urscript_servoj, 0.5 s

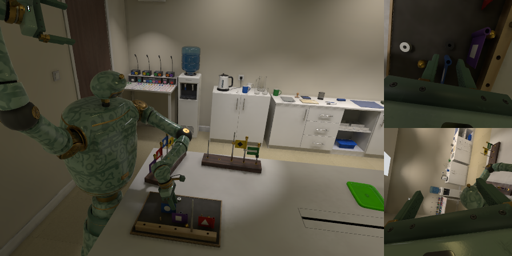R joints 153 42 -35 61 -94 127 -155, 207 -246 894, 25 95 -21, 46 -31 -84, 110. L joints 78 12 -99 99 84 -106 -36, 446 14 70, 29 9 -95, 31 -95 0, 37. Torso joints 309. Base. Camera 901 -795 901, -38 83 -40, 90 43 3
servoj([2.6759, 0.7293, -0.6177, 1.0719, -1.6473, 2.2092, -2.6968]) # right
rq_move(0) # right
servoj([1.3539, 0.2069, -1.7234, 1.7339, 1.4642, -1.8419, -0.6326]) # left
rq_move(170) # left
set_torso([0.309])
set_base([0.000, 0.000, 0.0000])

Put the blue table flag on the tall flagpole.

servoj([1.3194, 0.2042, -1.7318, 1.6935, 1.4102, -1.8005, -0.6712]) # left
set_base([0.000, 0.000, 0.0005])
